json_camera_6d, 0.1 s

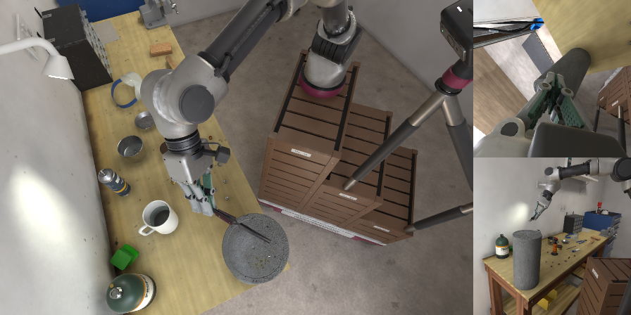R -73 104 536, 17 86 49, 47 -50 72, 2. Camera 1611, -2 -46 -89
{"arm": {"position": [-0.073, 0.104, 0.536], "rotation": [-0.864, -0.109, 0.492, 0.474, -0.504, 0.722], "gripper": 0.002}}

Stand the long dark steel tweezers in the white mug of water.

{"arm": {"position": [-0.087, 0.097, 0.523], "rotation": [-0.914, -0.090, 0.396, 0.383, -0.518, 0.765], "gripper": 0.000}}
